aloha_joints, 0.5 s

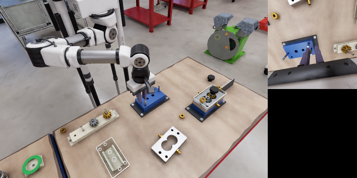R joints 71 101 -85 124 -78 88 52, 631 -52 106, -1 0 -100, 2 -100 0, 17. Torso joints 636. Base. Camera 988 -297 615, -60 35 -72, 57 82 -7
[1.232, 1.762, -1.490, 2.161, -1.359, 1.534, 0.916, 0.16, 0.636, 0.000, 0.000, 0.000]

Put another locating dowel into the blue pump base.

[1.549, 1.729, -1.473, 2.135, -1.377, 1.571, 0.577, 0.21, 0.636, 0.000, 0.000, 0.000]
